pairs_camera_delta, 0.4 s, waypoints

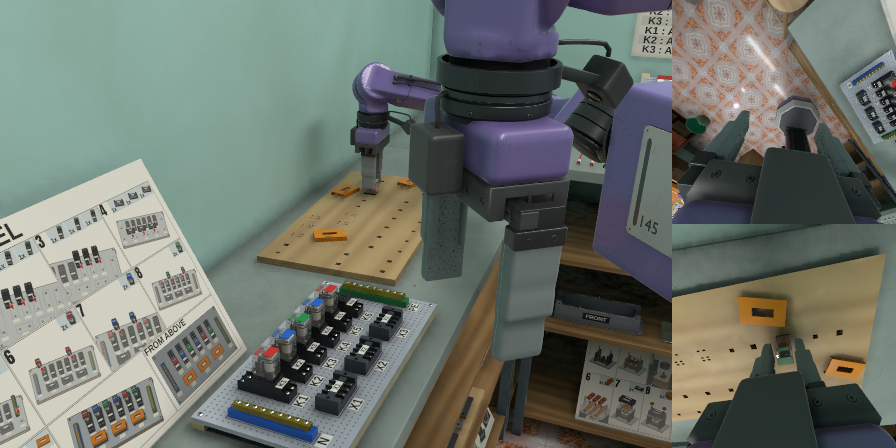R 78 -96 1522, 0 92 39, 35 -37 86, 31. L 91 46 452, -1 92 39, -28 -38 88, 94. Camera 549, 1 -92 -39

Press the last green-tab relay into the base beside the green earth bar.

R: position x=+0 y=+5 z=+2 rotation rx=+0.0 ry=+0.0 rz=+0.2 grip=-31 | L: position x=+0 y=+0 z=+0 rotation rx=+0.0 ry=-0.1 rz=+0.0
